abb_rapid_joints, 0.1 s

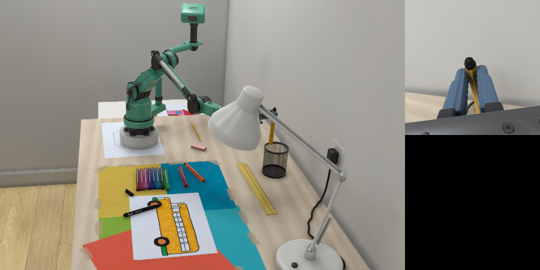R joints 12 46 118 81 74 92, 494 66 223, 47 87 -15, 88 -48 0, 11. Camera 1126 -1317 870, -49 76 -44, 83 56 4
MoveAbsJ [12.3,45.7,117.9,80.9,74.2,92.5], vmax, fine, tool0;
g_MoveTo 11.1;

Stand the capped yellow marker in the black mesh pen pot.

MoveAbsJ [9.0,49.2,119.2,79.2,70.6,93.7], vmax, fine, tool0;
g_MoveTo 0.0;
